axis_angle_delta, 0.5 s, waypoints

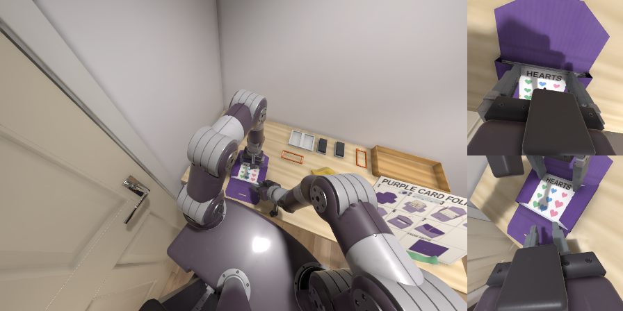R 307 111 846, 24 65 -72, 83 -53 -20, 30. L 416 206 804, 1 1 -100, 29 -96 -1, 94. Base. Camera -2 39 1580, 45 30 -84, 56 -83 0

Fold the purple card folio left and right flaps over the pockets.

right position: -4.2 -1.0 -1.5; rotation: -0.14 -0.27 0.95 32.6
left position: 0.2 0.2 -0.4; rotation: 0.13 -0.96 0.23 0.4
base: 0.0 0.0 0.0
